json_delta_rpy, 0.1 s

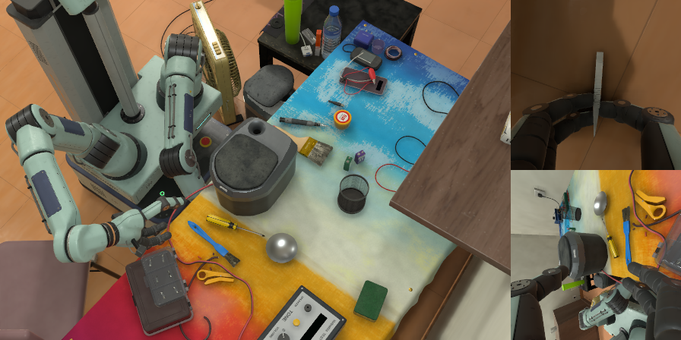R 499 -333 855, 28 77 -57, -19 -54 -82, 97, tips 0 -58 177, 15 64 177, -15 59 179. L 472 -101 12, 0 0 -100, 91 42 0, 0, tips 0 13 157, 15 -9 160, -15 -8 159. Camera 1104 -688 2341, -30 35 -89, 82 58 -4

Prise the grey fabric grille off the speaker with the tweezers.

{"left": {"position": {"x": 0.2, "y": 0.0, "z": 5.3}}}
